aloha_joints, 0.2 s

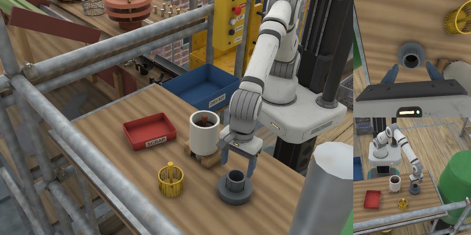R joints -33 33 85 0 62 -167, 559 325 129, 0 -1 -100, 35 -94 1, 74. Torso joints 407. Camera 1071 851 866, -40 -68 -61, -86 52 -1
[-0.579, 0.578, 1.477, -0.006, 1.090, -2.921, 0.68, 0.407]

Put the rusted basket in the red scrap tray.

[-0.561, 0.479, 1.512, -0.025, 1.099, -2.908, 0.68, 0.407]
